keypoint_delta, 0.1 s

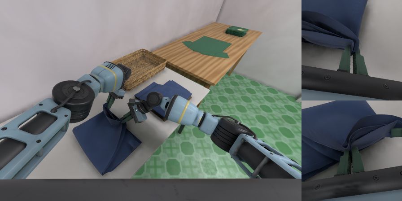R -144 493 280, -80 56 -20, -42 -29 86, 5. L -244 487 372, -45 72 -52, -76 0 65, 7. Base. Head 0 50. Camera 543, 0 77 64, 100 0 0

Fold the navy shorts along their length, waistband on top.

R506508508494488494497492487 L501502502505502500498502506
